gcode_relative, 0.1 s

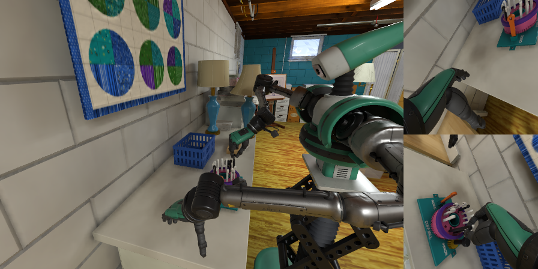R 380 32 174, 21 -16 -96, 80 59 8, 1, tips 16 35 124, 16 57 126, 6 45 63, -10 43 56, -22 42 51. L 445 456 136, 0 1 -100, -77 63 1, 96, tips 15 17 120, 21 -111 122, 4 -112 123, -12 -112 118, -28 -109 99. Base. Camera 303 800 548, 28 -90 -34, -96 -29 -1

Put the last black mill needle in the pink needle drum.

T1 G91 G1 X0.1 Y0.1 Z-4.3 A0.0 B0.0 C0.0 S0.0
